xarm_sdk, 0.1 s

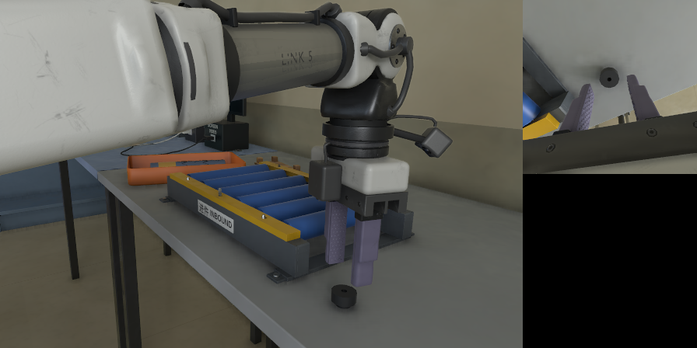R 604 -264 852, 0 -1 -100, -13 -99 1, 44. Base. Camera 342 -560 1043, 45 86 -24, 89 -46 2
arm.set_servo_cartesian([604.3, -263.8, 852.1, 179.4, 0.1, -7.7])
arm.set_gripper_position(336)
base.move(0.0, 0.0, 0.0)

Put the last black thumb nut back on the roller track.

arm.set_servo_cartesian([603.4, -263.4, 848.1, 179.4, 0.1, -6.7])
